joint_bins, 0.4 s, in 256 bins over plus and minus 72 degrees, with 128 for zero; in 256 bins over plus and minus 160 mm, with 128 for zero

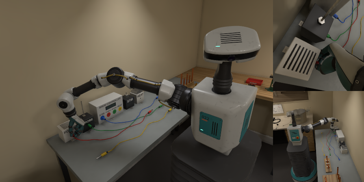R joints -41 113 48 -45 76 -34, 402 -654 46, 45 -2 -89, -89 12 -45, 6, tips 10 34 124, 23 55 126, 4 55 125, -10 43 55, -22 42 51. Torso joints 227. Base. Camera 688 194 661, -64 -66 -40, -71 71 -4

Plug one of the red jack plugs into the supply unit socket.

129 127 129 127 128 129 0 128 128 128 128 128 128 128 128 128 128 128 128 128 128 128 128 128 128 128
